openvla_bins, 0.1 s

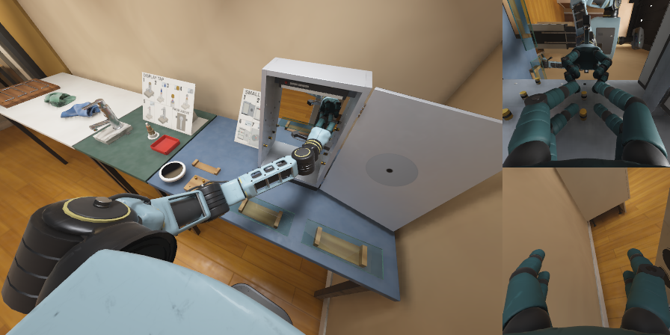R 144 796 453, -25 93 -27, -77 -3 63, 112, tips 19 -66 131, 19 66 131, -19 66 131, -19 -66 131. L 287 -156 634, 58 -62 53, 0 -65 -76, 21, tips 19 19 131, 19 -19 131, -19 -19 131, -19 19 131. Base. Camera 1479, 0 -65 -76

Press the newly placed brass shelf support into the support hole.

128 128 128 128 128 128 255 128 128 128 128 128 128 128 128 128 128 128 128 130 127 126 128 128 128 50 128 128 128 128 128 128 128 128 128 128 128 128 128 128 128
